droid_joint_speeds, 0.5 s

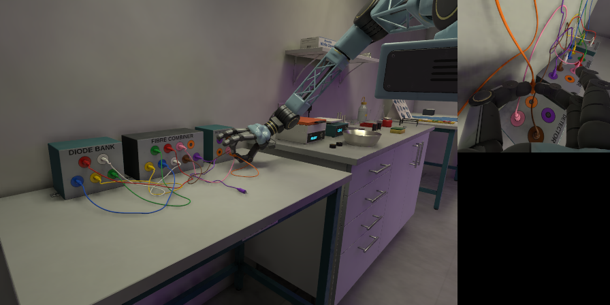R joints 58 78 37 93 -141 -32 25, 758 -152 54, 47 70 -55, 6 59 80, 4, tips 0 -16 158, 30 89 178, 0 11 161, -30 89 178. Torso joints 709. Camera 67 702 330, 62 -74 -24, -76 -65 2

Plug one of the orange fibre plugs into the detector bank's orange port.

[-0.01, 0.00, -0.01, -0.01, 0.02, -0.01, 0.00, 1.00, 0.000, 0.000, 0.002, 0.000, 0.017, -0.007, 0.000, 0.002, 0.003, 0.000, 0.017, -0.007, -0.001]
